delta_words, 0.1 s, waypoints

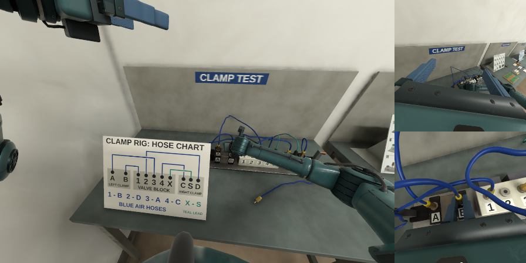R 183 485 514, 9 72 69, 99 -2 -11, 13. L -103 -23 317, 66 18 73, 74 3 -67, 110. Base. Camera 578, 0 58 81, 100 0 0

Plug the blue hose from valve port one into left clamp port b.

R up 3 away 1 tipnear 2 close 13 L right 0 B500500500
